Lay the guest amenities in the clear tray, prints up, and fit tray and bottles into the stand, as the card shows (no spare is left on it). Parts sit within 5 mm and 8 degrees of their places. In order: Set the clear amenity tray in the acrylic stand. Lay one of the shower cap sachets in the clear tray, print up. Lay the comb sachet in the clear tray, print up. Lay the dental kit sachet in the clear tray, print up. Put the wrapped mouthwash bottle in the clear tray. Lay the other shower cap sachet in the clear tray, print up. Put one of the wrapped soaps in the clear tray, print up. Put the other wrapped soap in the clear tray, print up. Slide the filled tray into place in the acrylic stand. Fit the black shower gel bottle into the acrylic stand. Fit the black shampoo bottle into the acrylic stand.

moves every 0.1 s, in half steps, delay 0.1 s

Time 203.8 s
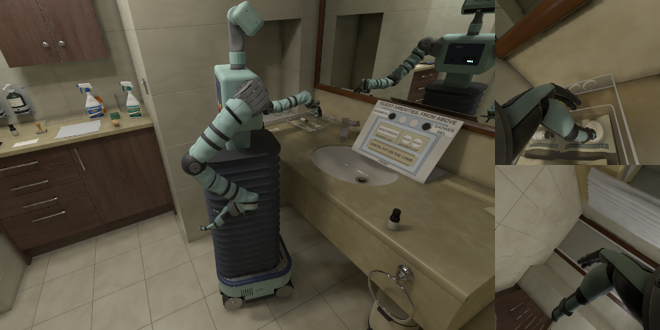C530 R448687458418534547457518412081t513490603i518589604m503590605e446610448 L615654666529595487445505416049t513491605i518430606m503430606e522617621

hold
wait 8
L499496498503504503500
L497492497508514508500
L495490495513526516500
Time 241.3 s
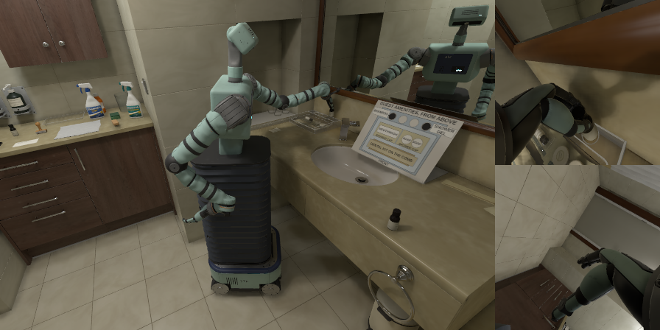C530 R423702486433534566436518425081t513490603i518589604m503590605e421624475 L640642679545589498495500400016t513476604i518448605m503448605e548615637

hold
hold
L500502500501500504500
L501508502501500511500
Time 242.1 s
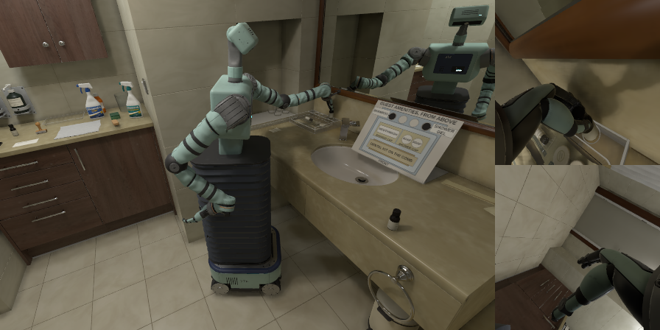C530 R423702486433534566436518425081t513490603i518589604m503590605e421624475 L640645679541591498495500400016t513476604i518448605m503448605e549614636

L498506500
L499504498
L499500498
hold
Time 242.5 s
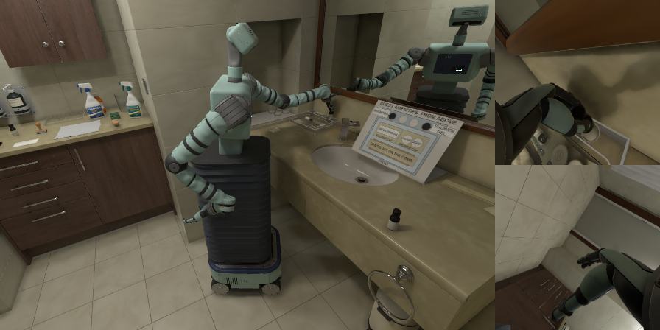C530 R423702486433534566436518425081t513490603i518589604m503590605e421624475 L640647679541591498495500400016t513476604i518448605m503448605e549614636

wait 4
L497494497
hold
hold
hold
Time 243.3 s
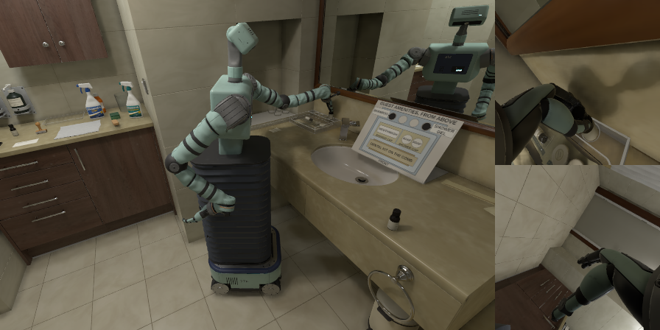C530 R423702486433534566436518425081t513490603i518589604m503590605e421624475 L640647679541591498495500400016t513476604i518448605m503448605e549615636

L500508498
L500522498
L498532500
L496536499
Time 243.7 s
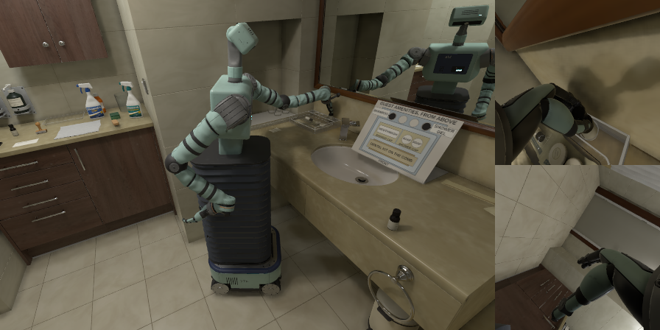C530 R423702486433534566436518425081t513490603i518589604m503590605e421624475 L640650679541591498495500400016t513476604i518448605m503448605e549615636

L499524498
L499510498
L499502498
hold
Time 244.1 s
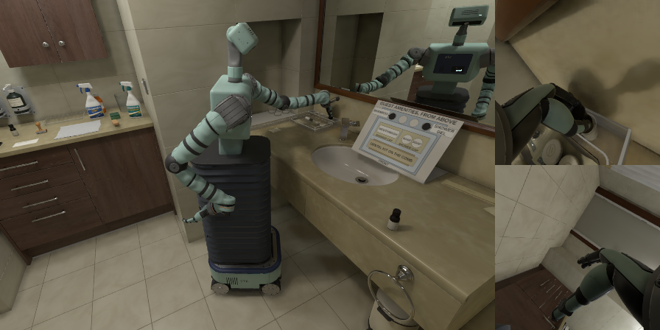C530 R423702486433534566436518425081t513490603i518589604m503590605e421624475 L640656679541591498495500400016t513476604i518448605m503448605e549616635

hold
Lt501487496i499509497m500506497
Lt500495499i500503499m500502499
Lt500501500i500499500m500499500
Lt500501500i500499500m500498500
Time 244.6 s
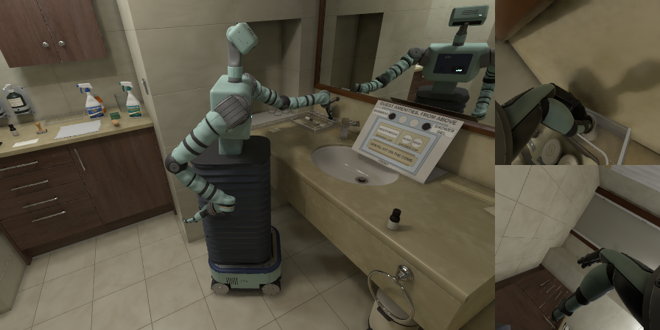C530 R423702486433534566436518425081t513490603i518589604m503590605e421624475 L640656679541591498495500400017t513477605i518448605m503447605e549616635

Lt500501500i500498500m500498500
Lt500502500i500498500m500497500
Lt500505500i500493500m500494500
Lt500510500i500489500m500489500
